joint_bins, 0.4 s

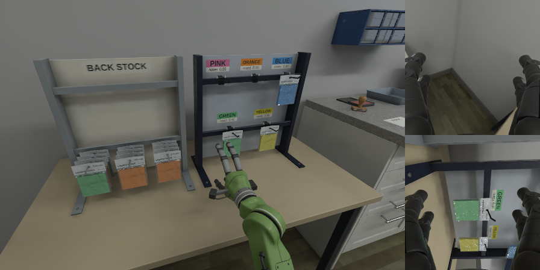R joints -4 -27 69 85 24 -44 2, 657 -123 122, 98 20 -1, 1 0 100, 126, tips 18 -72 147, 18 71 147, -18 71 147, -18 -71 147. L joints 58 22 73 95 122 144 -135, 324 587 371, 52 83 -20, 85 -48 21, 126, tips 18 74 147, 18 -74 147, -18 -74 147, -18 74 147. Torso joints 377. Base. Head -5 27. Camera 123 -7 513, 89 -8 -46, -9 -100 0

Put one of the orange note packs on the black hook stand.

71 108 130 148 35 125 205 255 128 128 128 128 128 128 128 128 128 128 128 128 128 128 128 128 128 128 128 255 128 128 128 128 128 128 128 128 128 128 128 128 128 128 128 128 128 128
